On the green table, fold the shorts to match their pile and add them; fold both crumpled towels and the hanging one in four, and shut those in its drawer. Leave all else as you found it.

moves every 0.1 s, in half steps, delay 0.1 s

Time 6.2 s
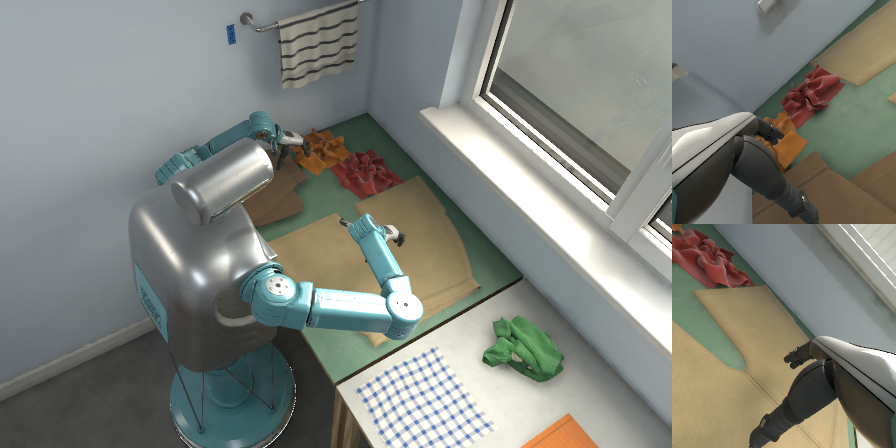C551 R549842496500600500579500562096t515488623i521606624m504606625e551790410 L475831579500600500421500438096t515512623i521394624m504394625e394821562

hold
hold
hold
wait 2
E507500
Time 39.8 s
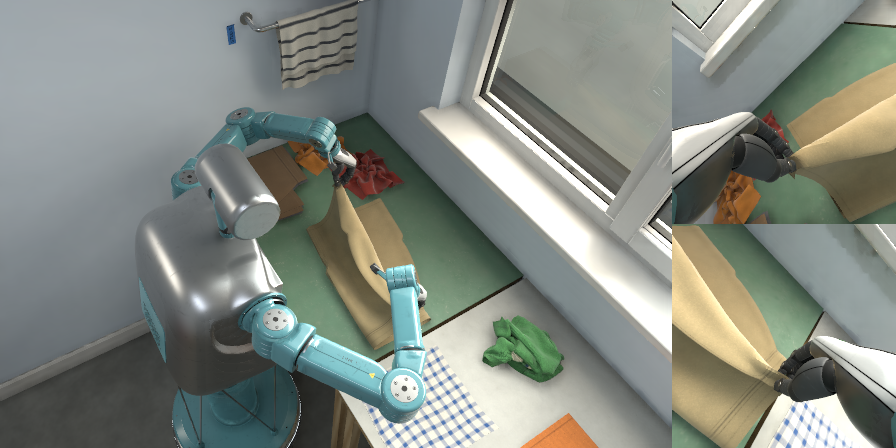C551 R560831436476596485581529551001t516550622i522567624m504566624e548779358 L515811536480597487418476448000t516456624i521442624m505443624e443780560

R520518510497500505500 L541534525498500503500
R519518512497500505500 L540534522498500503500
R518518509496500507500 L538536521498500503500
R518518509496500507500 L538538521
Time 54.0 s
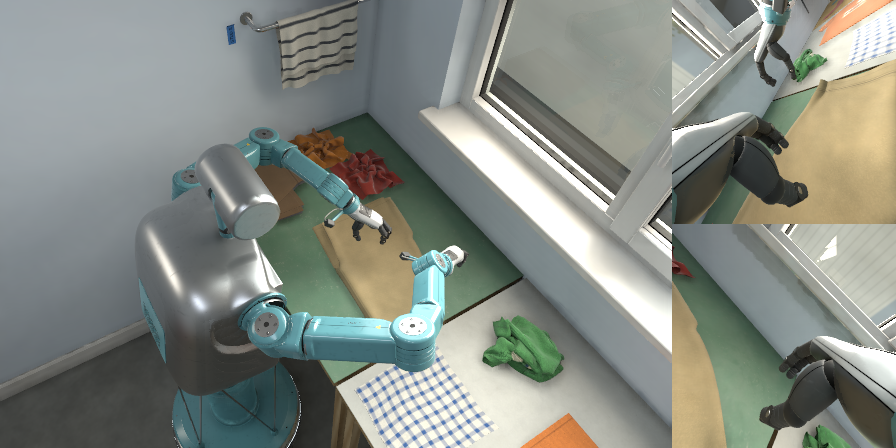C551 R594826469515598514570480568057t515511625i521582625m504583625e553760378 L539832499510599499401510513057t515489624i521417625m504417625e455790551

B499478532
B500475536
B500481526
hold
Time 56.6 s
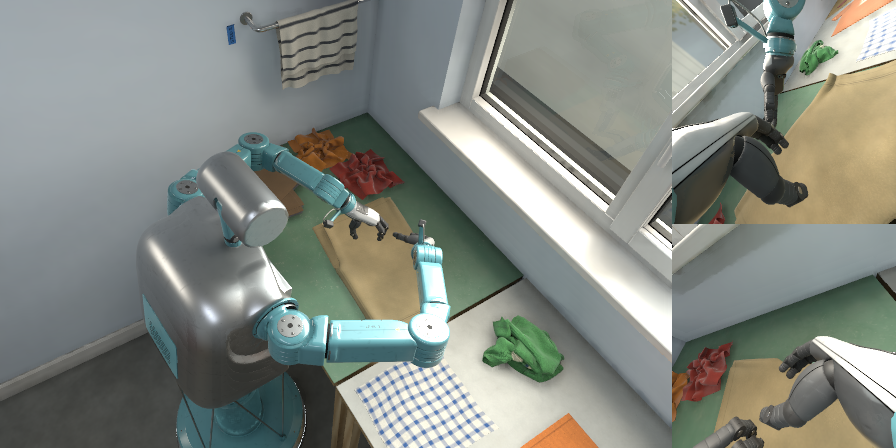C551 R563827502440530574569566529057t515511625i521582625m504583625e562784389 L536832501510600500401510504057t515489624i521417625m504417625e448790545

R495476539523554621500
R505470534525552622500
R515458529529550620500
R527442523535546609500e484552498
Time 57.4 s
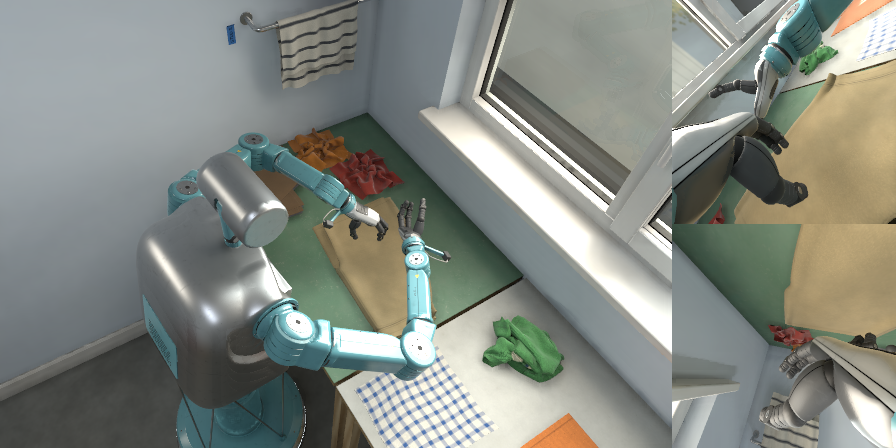C551 R574805513533452581455568558057t515511625i521583625m504583625e557804389 L537832501510600500401510504057t515489624i521417625m504417625e448790545

R556496470517546586500e483536492
R559528459507544586500e484532491
R564548448499544584500e488522486
R568564434491542581500e493512482
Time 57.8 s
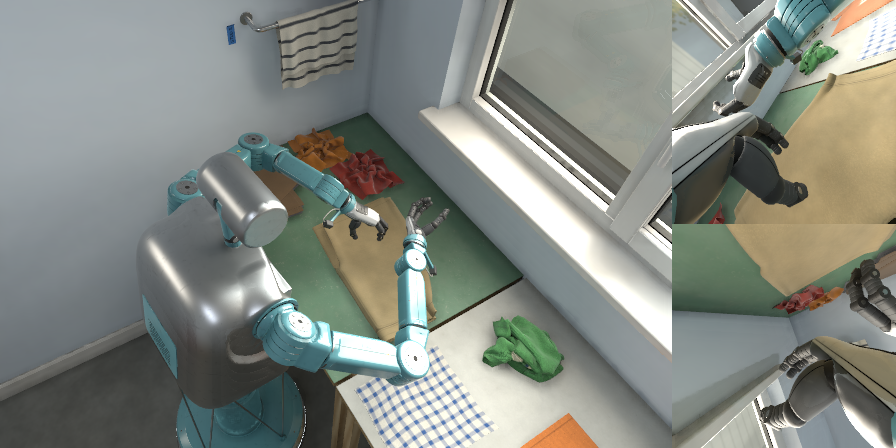C551 R589807505580483558448529580057t515511625i521583625m504583625e554810387 L537832501510600500401510504057t515489624i521417625m504417625e448790545

R568574421483540578500e497504478
R562576412480538575500e501498476
R546572410480534573500e501494476
R524566413481528571500e501494476
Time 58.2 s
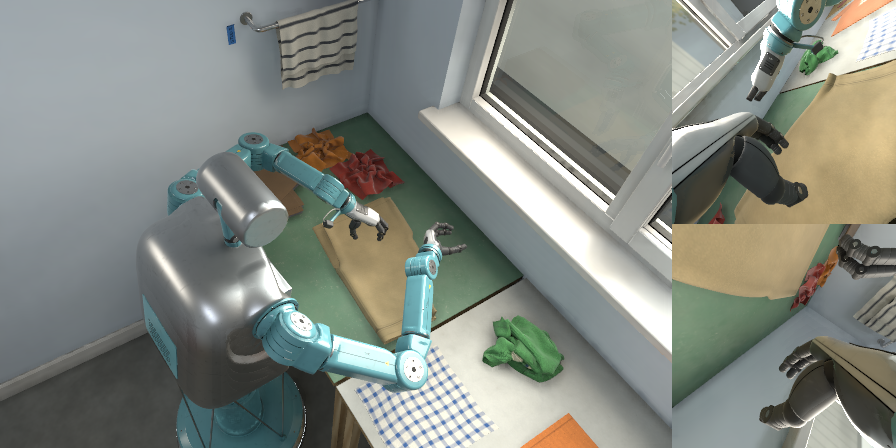C551 R603825487587538532461514591057t515511625i521583625m504583625e554810381 L537832501510600500401510504057t515489624i521417625m504417625e448790545

R503554417483522568500e503492477
R487542425484516563500e503492477
R477530432487510560500e503492480
R466518439491506558500e502492481
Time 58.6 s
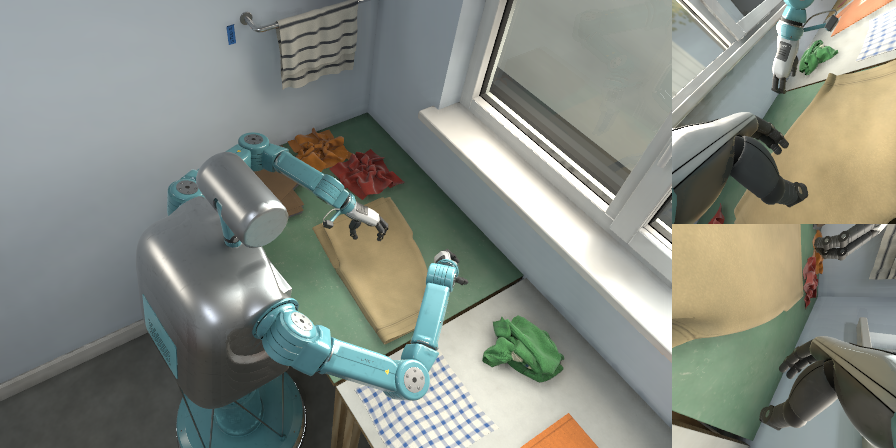C551 R602837469562577513469509595057t515511625i521583625m504583625e554809376 L537832501510600500401510504057t515489624i521417625m504417625e448790545

R460506447493502555500e501492483
R461496452494498551500e501492486
R460490460496496545500
R462484464498494539500
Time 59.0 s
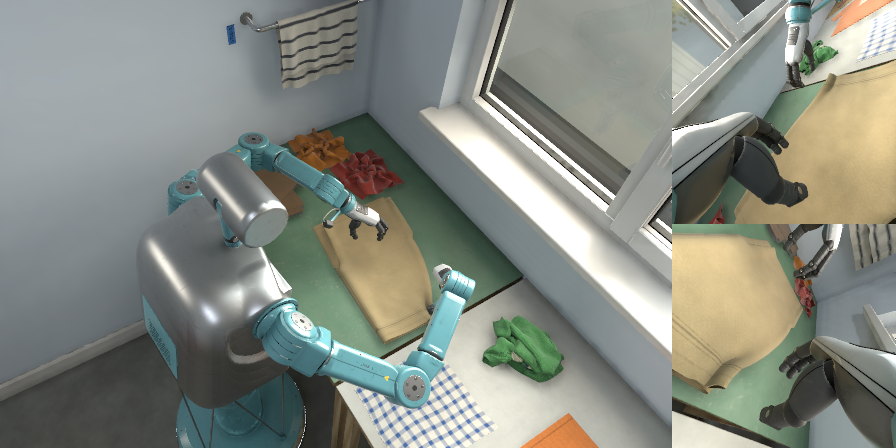C551 R593838458528596508467501595057t515511625i521583625m504583625e554807372 L537832501510599500401510504057t515489624i521417625m504417625e448790545

R466482469500494533500
R471480473499494527500
R474482478500494523500
R481484483501494518500
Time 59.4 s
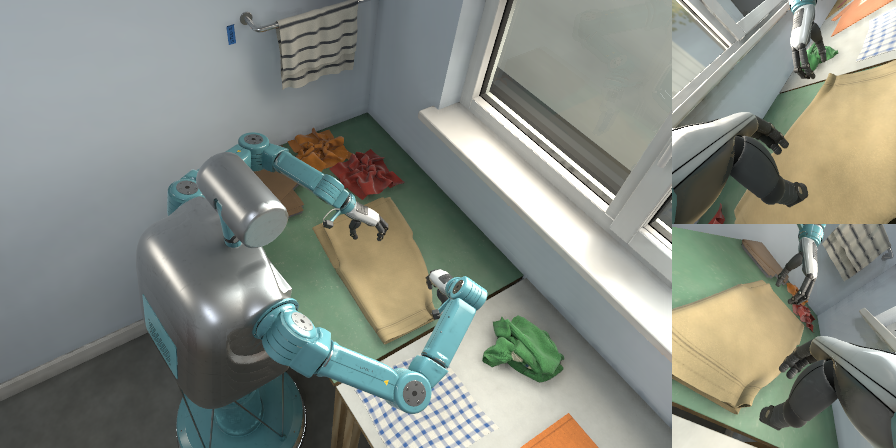C551 R585835451506599508464494593057t515511625i521583625m504583625e554806370 L537832501510599500401510504057t515489624i521417625m504417625e448790545

R485488486502494514500
R490492490500496510500
R494496495
hold
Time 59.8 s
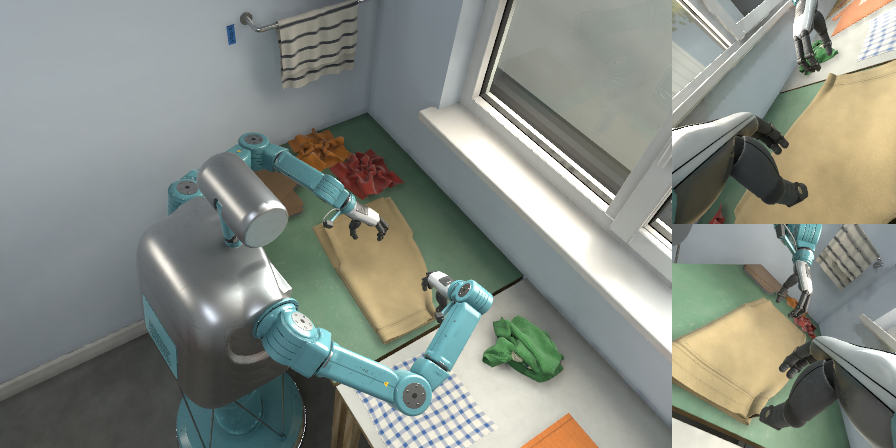C551 R581832448496600509461490592057t515511625i521583625m504583625e555806369 L537832501510600500401510504057t515489624i521417625m504417625e448790545

hold
hold
Rt500501500 L504500485500506500500t500499500
Rt500506500i500496500m500498500 L508500466500512503500t500494500i500504500m500502500
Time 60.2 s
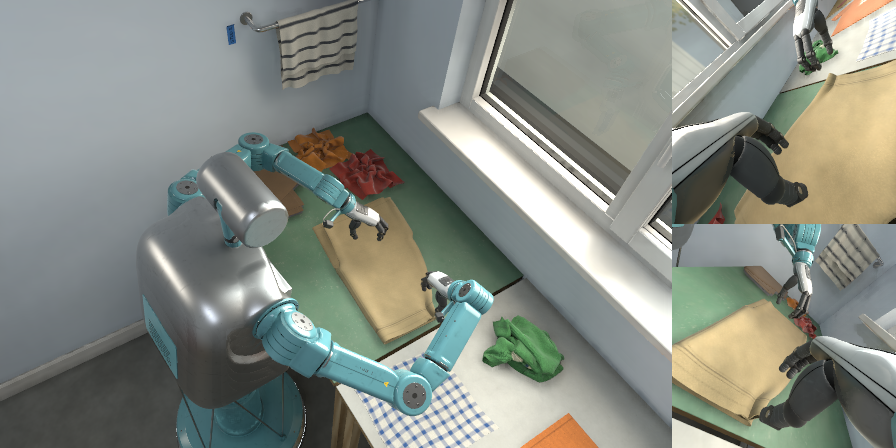C551 R581832448496600509461490592057t515511625i521583625m504583625e555806369 L537832500510599500401510505057t515489624i521417625m504417625e449790545

R500502500t500503500i500498500 L514502448500518503500t500497500i500502500
R500504500t500504500i500497500 L517502435500522503500t500496500i500503500
R499506502500498500500t500511498i500493499m500495499 L519504426499526504500t501489499i500507499m500505499
R499508502t500502500i500499500m500499500 L521504420501528506500t500499500i500501500m500501500
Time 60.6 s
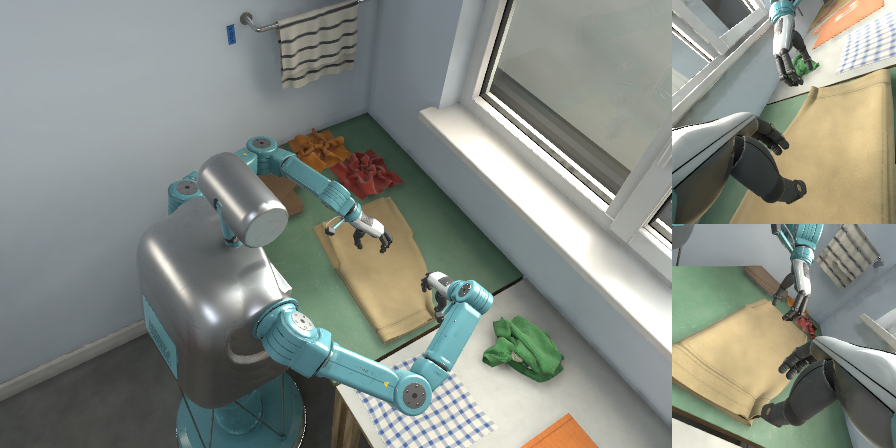C551 R581833448496600509461490592047t516517624i521578625m504580625e554806369 L540833487507600499402507520047t515483624i521422625m504420625e457790540

R499510502502498501500t500497500m500499500 L519504419502528504500t500503500m500501500
R499512502 L519506419502528504500e548492456
R499514502500496500500 L518508421502528504500e548492454
R497514500 L518508421502526504500e546496450
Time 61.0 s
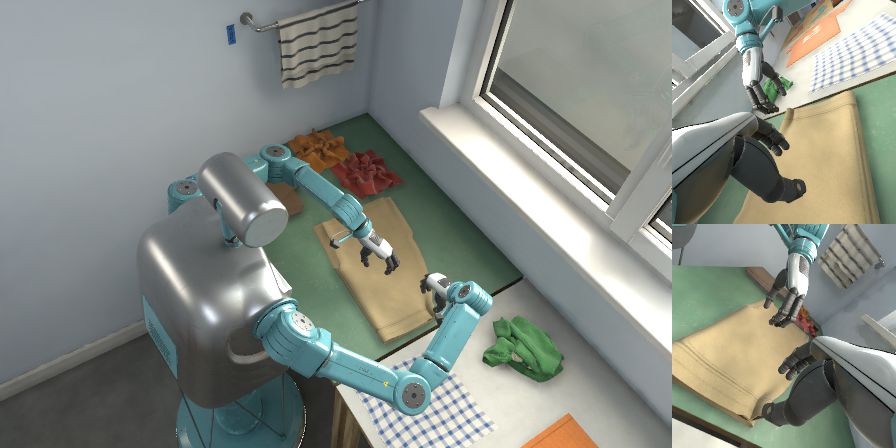C551 R581835449496599509459490591049t515515624i521579625m504579625e554807370 L544834470503600499409503540049t515485624i521421625m504420625e468789530

R497516500500496500500 L518510421502524504500e544500446
R497516500 L518510421502524504500e540500440
R497518500500496500500 L517514418502526504500e540502435
R497518500500496500500 L517518415502526504500
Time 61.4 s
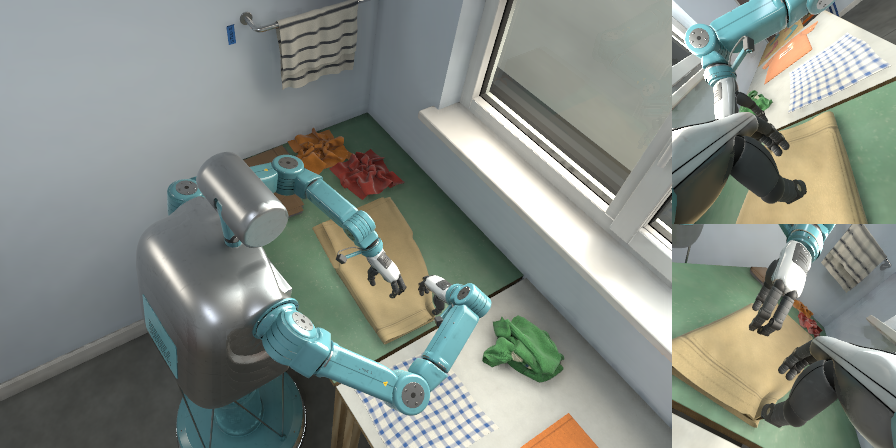C551 R580839449495599509457490590050t515514624i521579625m504579625e554808370 L548836453500600501417499556050t515486624i521421625m504420625e477789518

R497524500500494500500 L517526415504526505500
R497526500500494500500 L516532419504524505500
R497530500500494500500 L511538436503516502500
R497532500 L507540458501508498500
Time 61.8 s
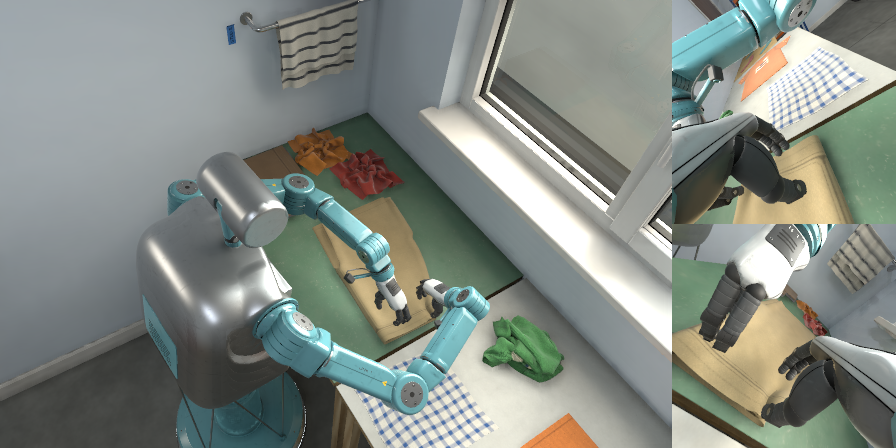C551 R580844449495599509453490588050t515514624i521579625m504579625e553810371 L551843436496600504428495569050t515486624i521421625m504420625e484792501

R497534500 L503542477500504500500
R498530499 L500538490
R498518499 L500524497
R500506500
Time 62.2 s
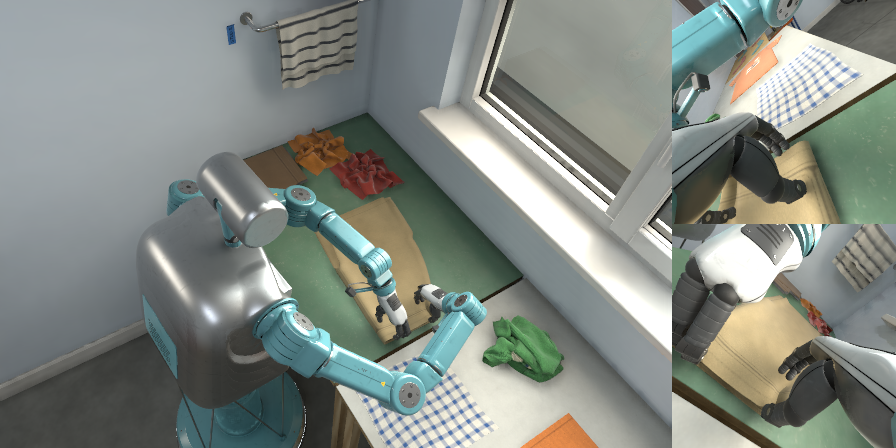C551 R579850449495599509453490588050t515514624i521579625m504579625e552812371 L552850433496600504429494570050t515486624i521421625m504420625e484796497

hold
hold
R500502500 L501502498500504500500
R500506500 L502504497498510499500
R500512500 L502508494498512499500
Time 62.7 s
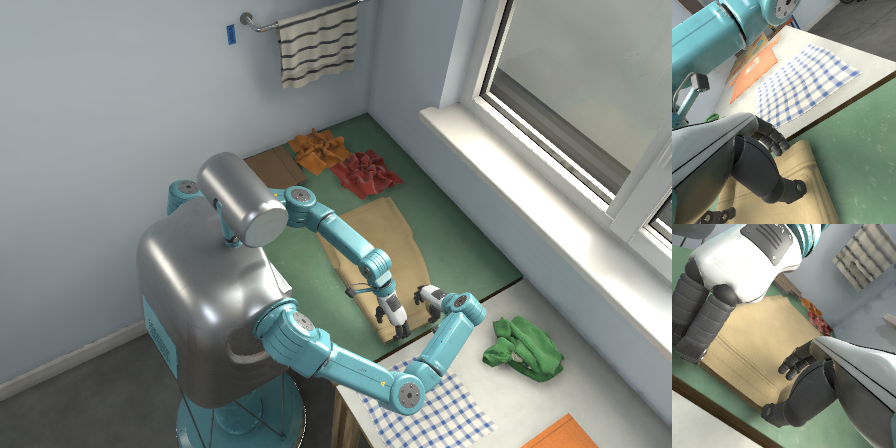C551 R579851449495599509453490588050t515514624i521579625m504579625e551812371 L552851433496600504431495572050t515486624i521421625m504420625e484796496

R500516500 L502512497500510500500
R500516500 L501514498
R500514500 L501516498
R500510500 L500514500
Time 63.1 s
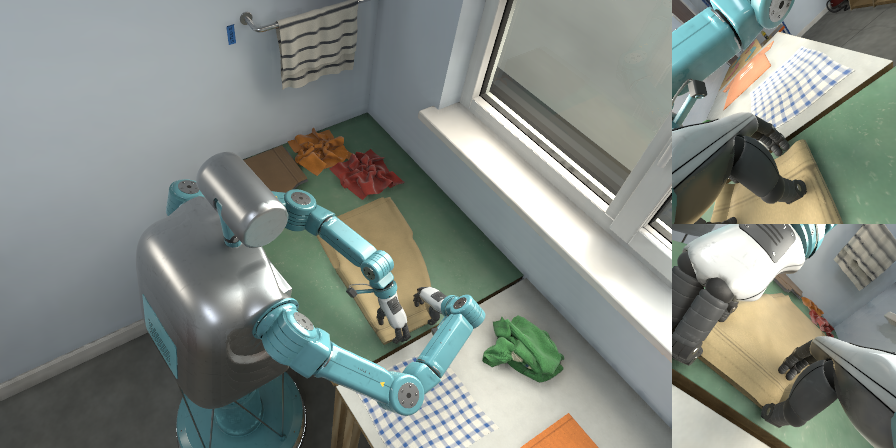C551 R579853449495599509453490588050t515514624i521579625m504579625e551813371 L552853432497600504435495576050t515486624i521421625m504420625e484798494

R500512500 L500510500
hold
Rt499500500 L502508501
hold
hold
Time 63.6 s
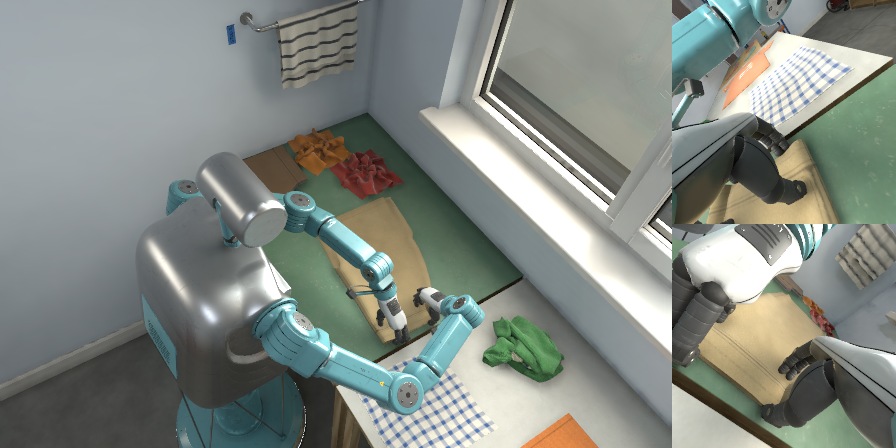C551 R579854449496600508453490588050t515514624i521579625m504579625e551813372 L552854432497600503435495576050t515487624i521421625m504421625e484798494

Rt500503500i500497500m500498500 Lt500497500i500502500m500502500
R500512500500500500500t500505500i500495500m500495500 Lt500495500i500505500m500505500
Ri500495500 L500508503
Ri500495500m500495500 L500508503500500500500t500495500m500505500
Ri500495500m500495500 Lt500495500i500505500m500505500
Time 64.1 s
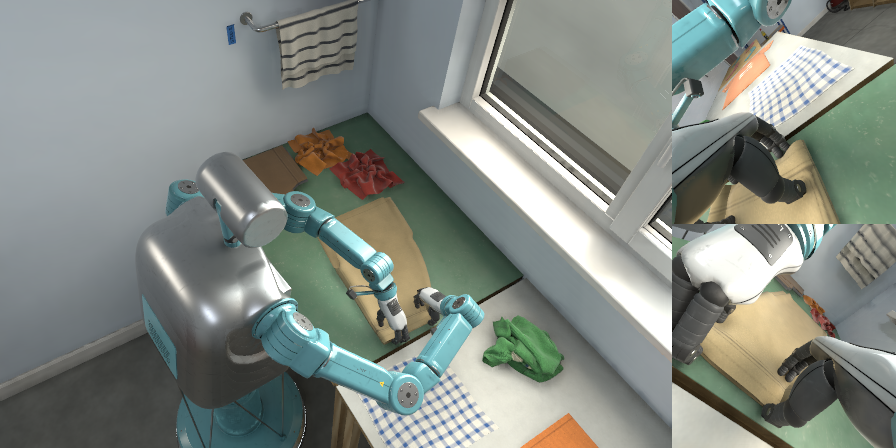C551 R579854449496600508453491588045t515515624i521574625m504575625e551813371 L552854432497600503435495576045t515485624i521425625m504426625e484798494

R499510502500500500500t500505500i500495500m500495500 Lm500505500
Rt500500501i500495500m500495500 L500508503t500495500i500505500m500505500
Ri500494500m500495500 L500508503498500499500i500505500m500505500
Ri500494500m500495500 Lt500495500i500505500m500505500
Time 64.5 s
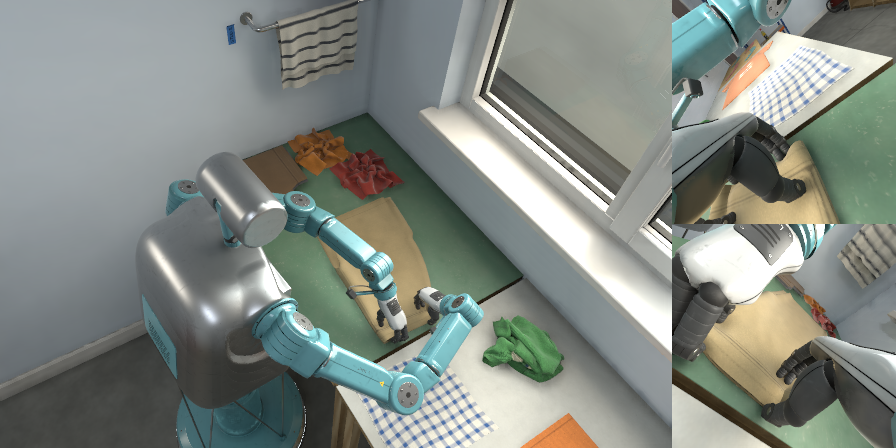C551 R579854449497600507453492588040t515514625i521569626m504570625e551813371 L552854432497600503435496576039t515484624i521430625m504431625e484798494

R501512498t500501500i500494500m500495500 Lt500494500i500505500m500505500
R501512498499500502500i500493500m500495500 L502510501i500505500m500506500
Ri500493500m500494500 L502510501498500499500t500499500i500505500m500506500
Ri500492499m500494500 Li500505500m500506499
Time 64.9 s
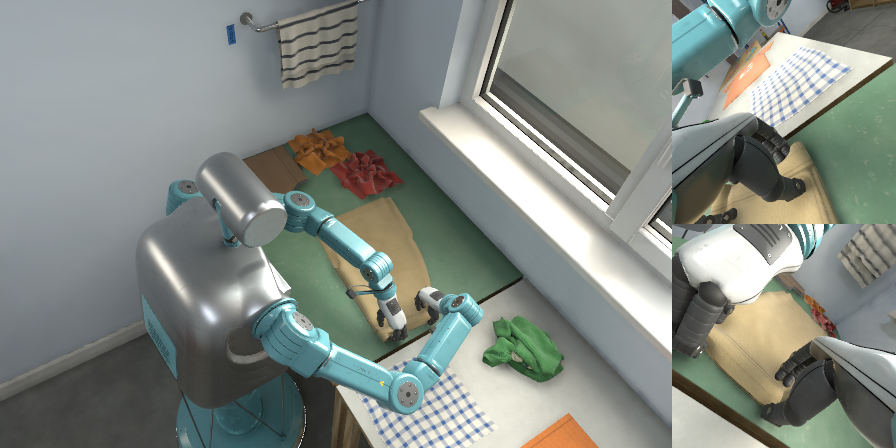C551 R579853449496600507453492588036t515514625i521564627m504565626e551813372 L552854432497600503435496576033t515484624i521436625m504436626e484798495

R502512497498500499500i500496499m500494500 Li500505500m500507499
Rm500494500 Li500505500m500506499
Rt499503500i500496499m500498499 Li500506500m500506500
Rt500514498i499490497m500495498 L500510503i500506500m500506500
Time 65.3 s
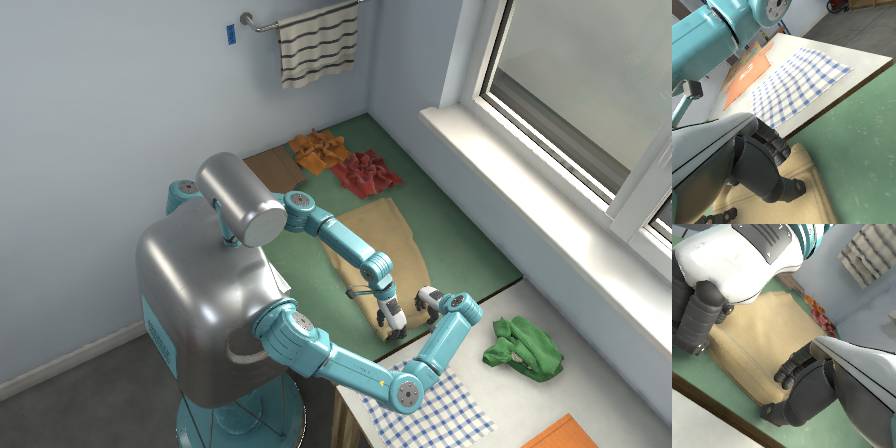C551 R579853450497600508453492588033t516514625i521561626m504561626e551813372 L552854432498600503435496576028t515485624i521442626m504442626e484798495

R502512494497500500500t501525495i499483494m501492496 Li500506500m500506500
Rt502532491i498478491m501489495 Li500506499m500507499
Rt502525492i499482492m501490496 Li500507499m500507499
Rt501518494i500484493m500493498 Li500506499m500507499
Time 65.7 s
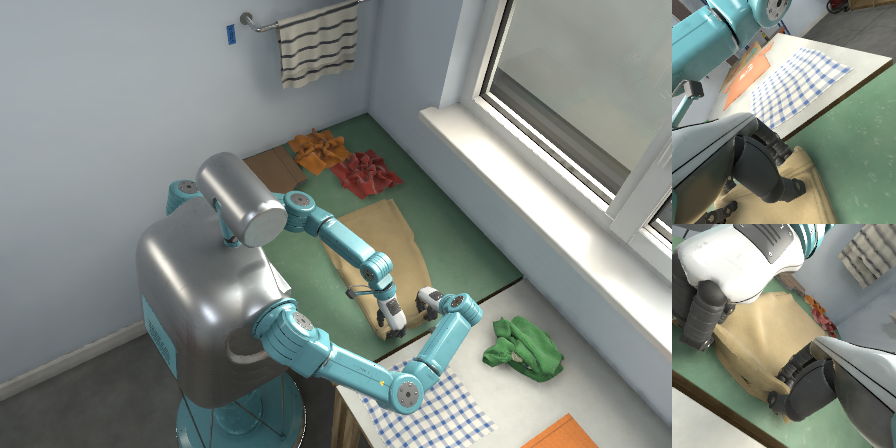C551 R579854449497600507453492588006t517532622i519553623m505554622e551813372 L552854432498600503435496576021t514485624i521449626m504448626e484798495

Rt501517495i500483494m500494499 Lt501495500m500504499
Rt500519494m500493498 Lt501484498i499506497m501504497
Rt499522493i493485495m500492498 Lt502473495i499512495m501507496
Rt500524492i493485494m500492498 Lt504465490i498517491m501510494
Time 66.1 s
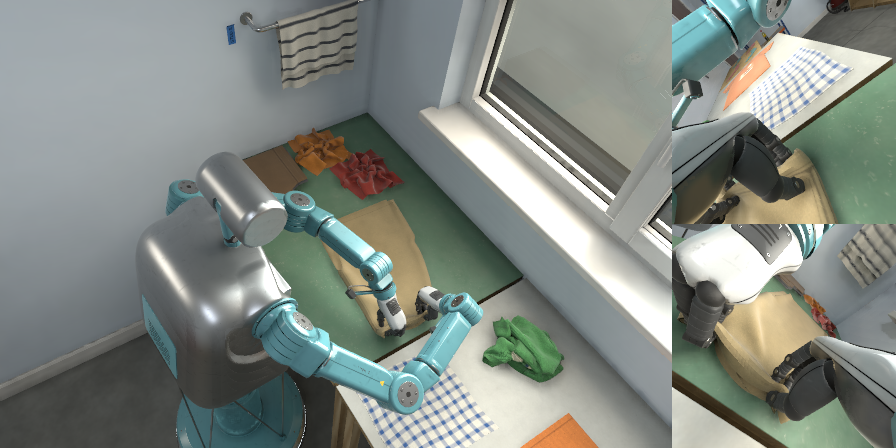C551 R579853449497600507453492588005t518530623i526549624m505550623e551813372 L552854432498600503435496576009t514477624i521454624m504452625e484798495

Rt500525491i493483493m500492497 Lt504470491m501510495
Rt501526491i496480491m501490497 Lt505473492i497516492m501509496
R504514498i498479490
Rt501528490m501490496 Lt505473491
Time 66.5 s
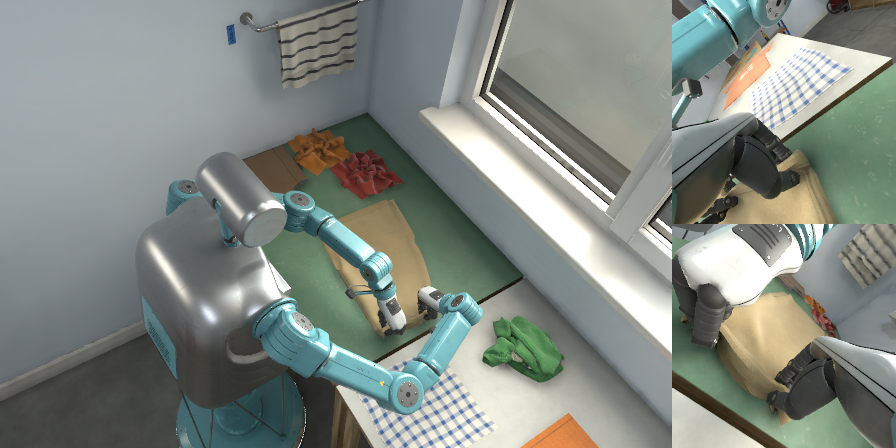C551 R579853449497600507453492588004t517530624i521548625m506548625e551813372 L552854432498600503435497576002t513472623i520455624m503455624e484798495

Rt501530489i497480490m499489495 Lt505471490i498517491
Rm498490495
Rt501530489
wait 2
R504514495497500500500 L500508503
R504512495
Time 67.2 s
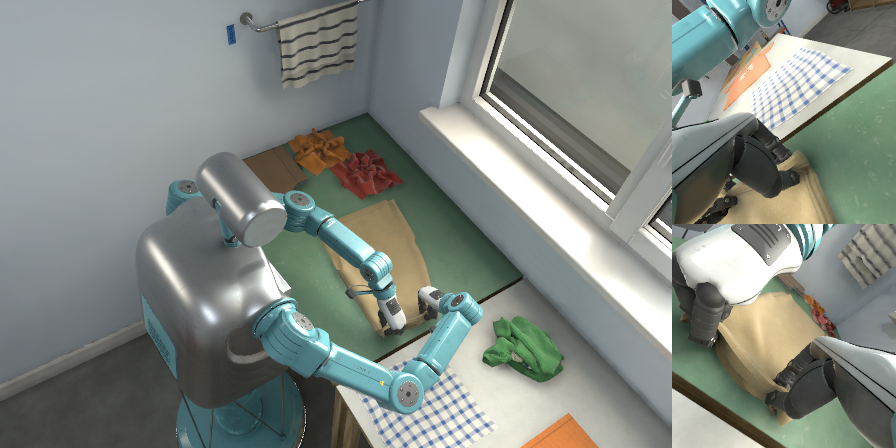C551 R579853449497600507453493588004t518529624i521547625m508547625e551813372 L552854432498600503435497576002t513472623i521455624m503455624e484798495

R504512495497500500500
L500506503502500501500
R504510495496500499500
Lt505471490
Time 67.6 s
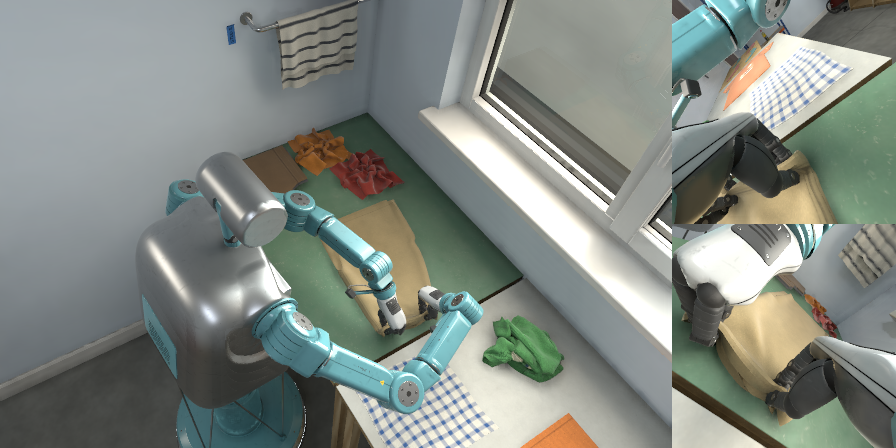C551 R579853449497600506453494588003t518529624i521548625m508547625e551813372 L552854433498600503435496576002t513472623i521455624m503455624e484798495

R504508495 L500506503
R504508495498500499500 L500504503
R504506495 L500504503502500501500
hold
hold
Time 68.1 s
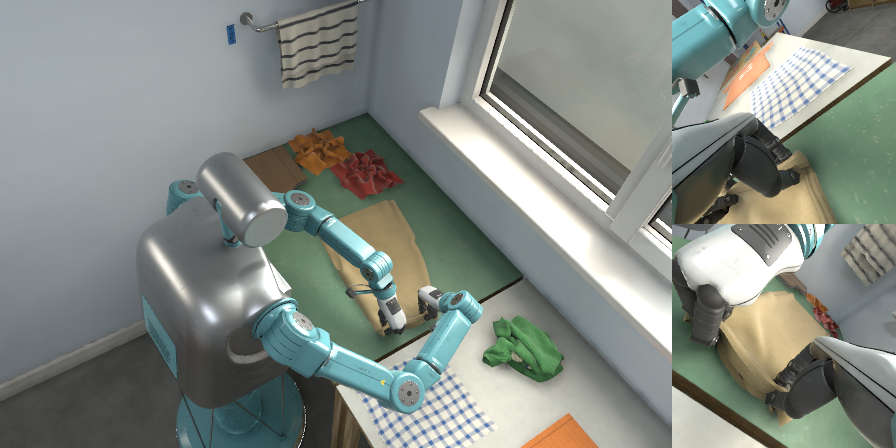C551 R579853449498600505452495588003t518529624i521548625m508547625e551812372 L552854433497600504435495576002t513471624i521455624m503454625e484798495

hold
R502500497 L500496503
R501490498 L499486504498498499500e502488514
R500474503 L497472508
R500462507 L494462511497500498500
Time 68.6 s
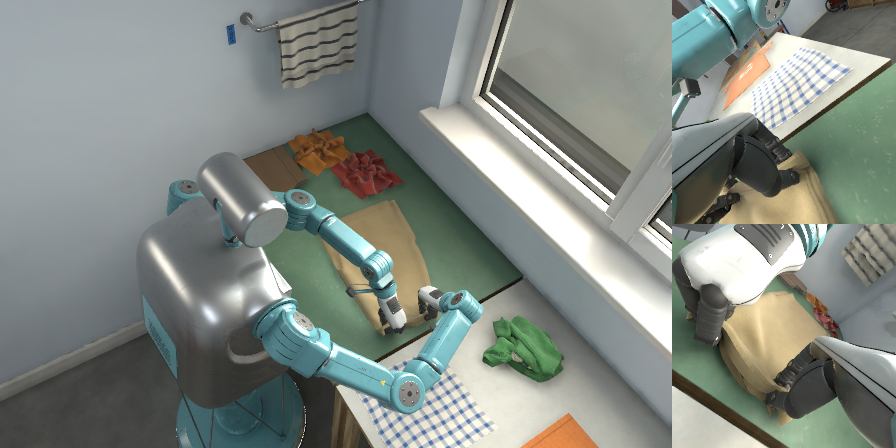C551 R579852449498600504453495588003t518529624i521548625m508547625e552812372 L552851433498600504435496576002t513471624i521455624m503454625e484796497

R497458510 L493458512
R495460514 L492460514497500500500
R491460518 L491460516497500500500
R490462520 L490462520498498499500
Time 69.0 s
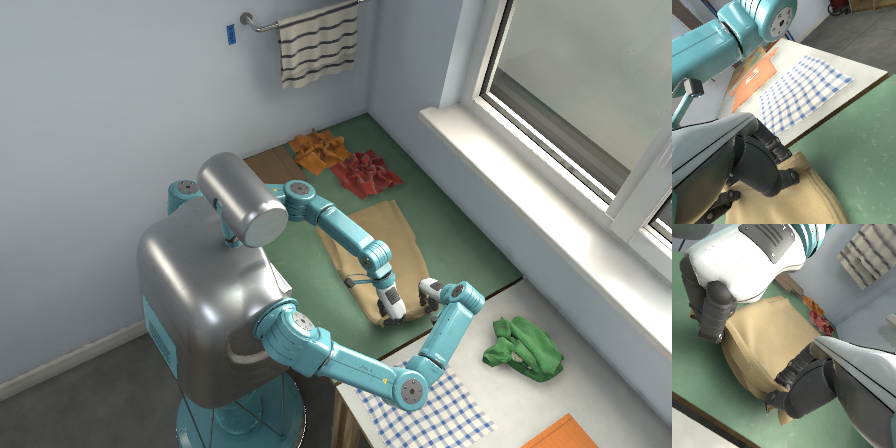C551 R578843451498600504453495588003t518529624i521548625m508547625e554809374 L551843436499600502435498576002t513471624i521455624m503454625e483793503

R490462523500502500500 L489462522
R489464524 L486464525498498499500
R487464527502502501500 L485464529498498499500e491470538
R485466529 L485466529e491458538
